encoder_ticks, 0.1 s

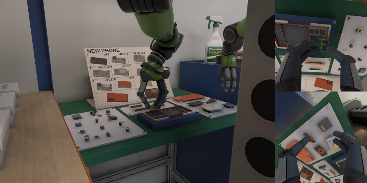R joints 13 -32 109 -17 -40 -153, 298 -292 87, 0 0 -100, -87 50 0, 65, tips 0 -42 146, 12 40 147, -12 40 147. L joints -44 -7 87 -29 -109 -49, 308 68 63, -2 1 -100, 1 100 1, 22, tips 0 20 145, 12 -20 147, -12 -19 147. Torso joints 824. Base. Camera -282 428 271, 87 -44 -23, -46 -89 -2
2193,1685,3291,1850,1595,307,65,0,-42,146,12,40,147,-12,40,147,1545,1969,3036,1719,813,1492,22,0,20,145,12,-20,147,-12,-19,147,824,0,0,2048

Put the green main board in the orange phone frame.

2193,1685,3291,1851,1595,307,65,0,-42,146,12,40,147,-12,40,146,1525,1996,2994,1733,822,1514,7,0,15,144,12,-16,146,-12,-15,145,824,0,0,2048
